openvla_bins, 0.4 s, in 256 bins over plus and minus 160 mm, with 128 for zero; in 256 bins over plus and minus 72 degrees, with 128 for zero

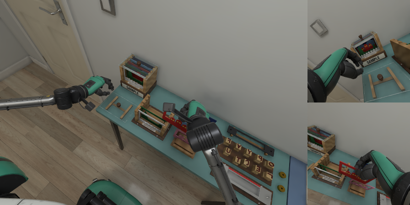R 105 49 555, -28 29 92, 54 -74 40, 0, tips 15 40 124, 23 53 125, 6 52 125, -10 42 56, -22 42 51. L -218 -59 728, 27 22 94, -44 89 -8, 10, tips 15 -34 124, 24 -59 125, 6 -59 125, -10 -40 66, -21 -39 60. Base. Camera 726, 9 -54 -84

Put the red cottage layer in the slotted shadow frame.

81 83 154 128 126 127 0 128 128 128 128 128 128 128 128 128 128 128 128 128 128 128 128 128 128 128 128 128 26 128 128 128 128 128 128 128 128 128 128 128 128 128 128 128 128 128 128
